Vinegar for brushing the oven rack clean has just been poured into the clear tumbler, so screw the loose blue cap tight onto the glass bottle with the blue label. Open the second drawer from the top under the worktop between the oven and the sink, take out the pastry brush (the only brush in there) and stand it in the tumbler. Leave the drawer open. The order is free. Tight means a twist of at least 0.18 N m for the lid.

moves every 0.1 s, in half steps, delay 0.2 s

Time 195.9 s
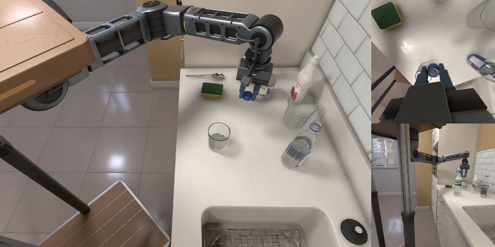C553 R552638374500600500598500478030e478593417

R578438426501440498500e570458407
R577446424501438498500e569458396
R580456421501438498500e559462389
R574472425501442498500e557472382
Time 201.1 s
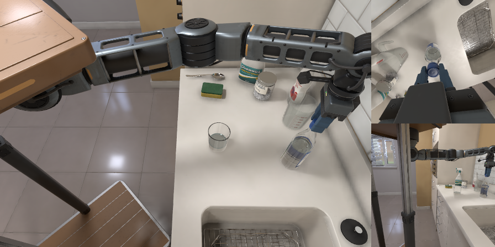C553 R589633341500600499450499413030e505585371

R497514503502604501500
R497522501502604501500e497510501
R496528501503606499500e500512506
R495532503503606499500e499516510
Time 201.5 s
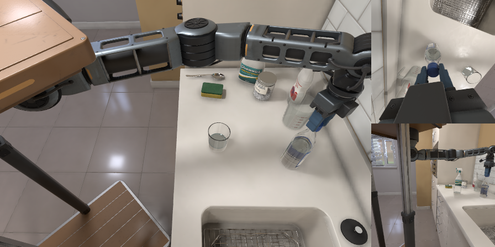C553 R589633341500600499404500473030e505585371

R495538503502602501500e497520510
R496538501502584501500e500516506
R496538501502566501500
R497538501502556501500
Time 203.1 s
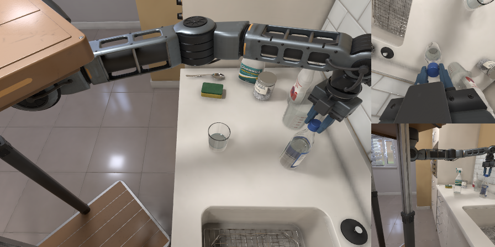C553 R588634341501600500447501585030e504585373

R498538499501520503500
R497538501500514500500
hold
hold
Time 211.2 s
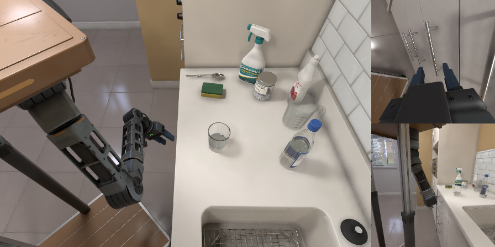C553 R472741397561579498579439498048e445676310

R539544498
R541548496e508500509
R537544497
R530536497
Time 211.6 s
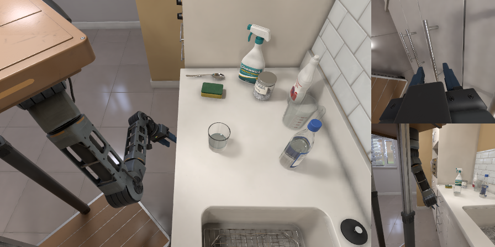C553 R479749397561579498579439498048e446677312

R524528497
R518520497
R513514498
R506506500
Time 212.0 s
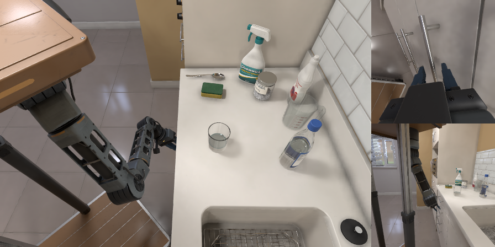C553 R485757397561579498579439498033e446677314

hold
hold
hold
R499498497501500498468
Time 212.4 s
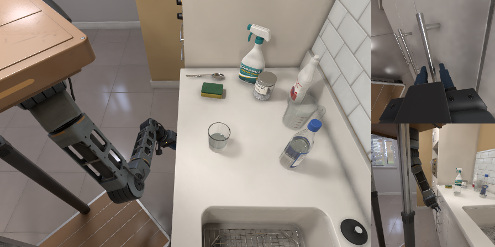C553 R487758397561579498579439498032e446678315

hold
hold
hold
hold
hold
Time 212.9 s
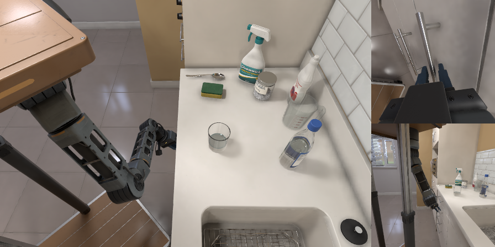C553 R487758397562579498579438498023e445678314

hold
hold
R494496500
R483496501
R460496502
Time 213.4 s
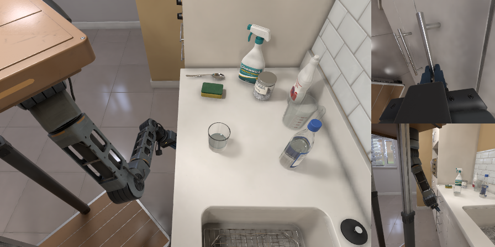C553 R487758397562579498578438498012e446678314

R432496503e490504499
R404496505e485508501
R393498506e480510504
R393498506e476512509
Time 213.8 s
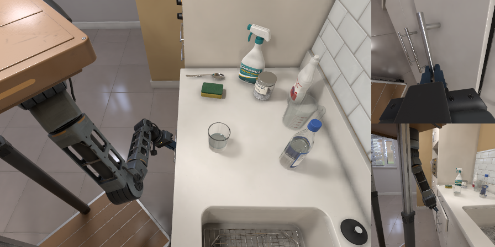C553 R475758397562578498578438498012e444679314

R393498506e475512513
R391498507e474514517
R391498507e472516521
R391498507e471518524
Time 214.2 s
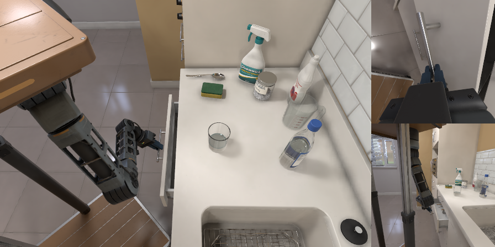C553 R457758397563578499578437498012e440680316

R389498506
R389498506
R389498506
R391498507
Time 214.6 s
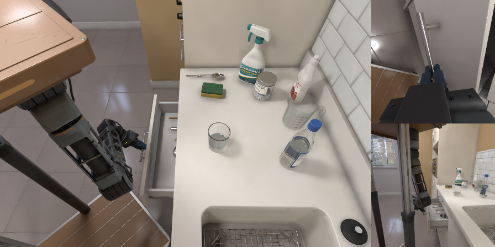C553 R432758398563578499578437498012e432685321

R393498507
R403498507
R418498507
R437498505
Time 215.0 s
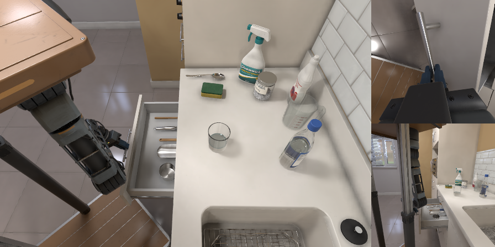C553 R411758398563578498578437498012e424688328

R454498506e486504523
R471498505
R484498503
R492498504
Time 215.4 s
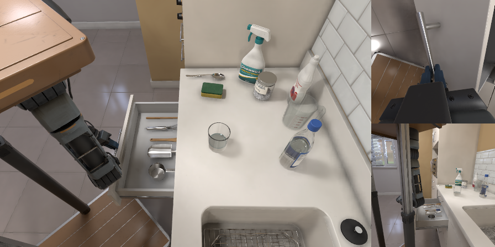C553 R401758399563578498578437498012e421689333

R495498503501500503500
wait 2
R497498501501500503525
R498498499
hold
R498496499
R491488501
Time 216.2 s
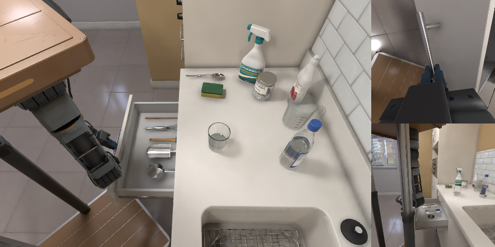C553 R401758399562578498578438498012e421689333

R483478501500498500500
R474460502500492500500
R472442503499482502500
R482428509498464506500
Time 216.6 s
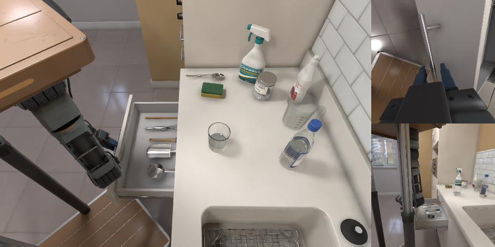C553 R399755399562579499579438499037e420689333

R500424515496448507500
R526426517491440503500e566482471
R551432518487436502500e577476470
R574442519482438498500e581472469
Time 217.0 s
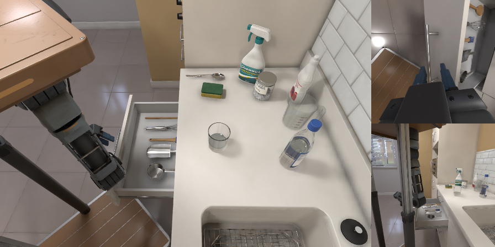C553 R396741401556582514578442524037e429687328

R588454520478440495500e580468473
R598476521473444491500e573468482
R603496520468446490500e568470490
R605514519462450488500e558474504
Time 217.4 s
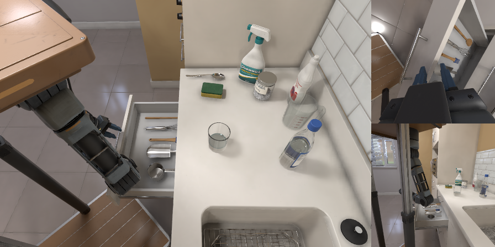C553 R412730406548584525558448563037e446680323

R605526519458454487500e550478516
R603538518454458485500e541484530
R597540519454462487500e535488541
R584536514457470488500e528492545
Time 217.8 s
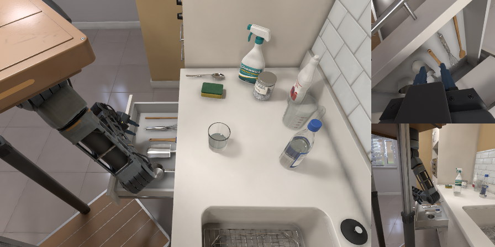C553 R435735411548586517526467591037e456676326

R568530511463476490500
R546520506475484494500
R528510505485490495500
R512502502
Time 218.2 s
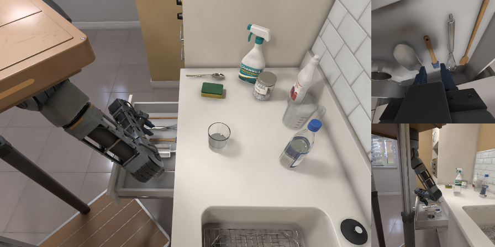C553 R451743414553585502504495600037e461674335

R502498501498498499500
hold
hold
R503506499
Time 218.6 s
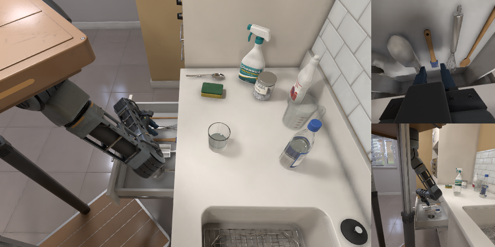C553 R454744415554584500500500600037e461674336

R507516498
R514530496501502498500
R520544496
R524556497500502500500
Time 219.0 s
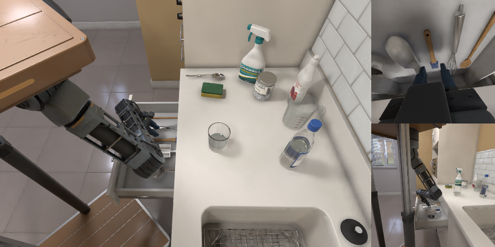C553 R456748415554584500501500600037e461675336

R524558497e495504509
R516548497
R509536499
R503526499
